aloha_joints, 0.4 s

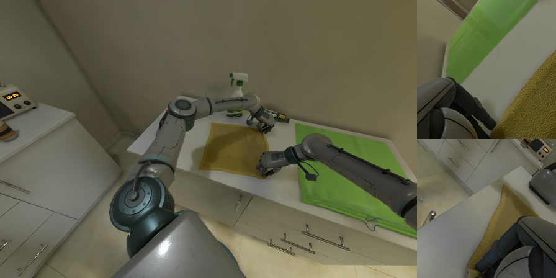R joints 107 6 55 73 -2 -68 -71, 477 108 17, 1 0 -100, -58 82 0, 3, tips 15 37 124, 21 56 121, 4 54 123, -13 48 120, -28 51 106. L joints 93 46 74 62 -44 -51 -42, 700 256 17, 18 8 -98, -57 82 -4, 5, tips 13 -36 123, 21 -61 122, 4 -51 124, -13 -48 119, -28 -53 107. Torso joints 710. Camera 101 57 565, 45 49 -74, 74 -68 0
[1.618, 0.800, 1.294, 1.090, -0.773, -0.883, -0.738, 0.05, 0.013, -0.036, 0.123, 0.021, -0.061, 0.122, 0.004, -0.051, 0.124, -0.013, -0.048, 0.119, -0.028, -0.053, 0.107, 1.871, 0.103, 0.968, 1.276, -0.031, -1.196, -1.235, 0.03, 0.015, 0.037, 0.124, 0.021, 0.056, 0.121, 0.004, 0.054, 0.123, -0.013, 0.048, 0.120, -0.028, 0.051, 0.106, 0.710]

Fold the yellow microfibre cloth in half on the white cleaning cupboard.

[1.612, 0.802, 1.296, 1.085, -0.766, -0.885, -0.746, 0.00, 0.016, -0.052, 0.118, 0.021, -0.059, 0.122, 0.005, -0.044, 0.121, -0.013, -0.050, 0.119, -0.028, -0.053, 0.107, 1.863, 0.094, 0.967, 1.266, -0.031, -1.196, -1.234, 0.00, 0.017, 0.061, 0.113, 0.020, 0.045, 0.118, 0.004, 0.047, 0.121, -0.013, 0.047, 0.120, -0.028, 0.050, 0.106, 0.710]
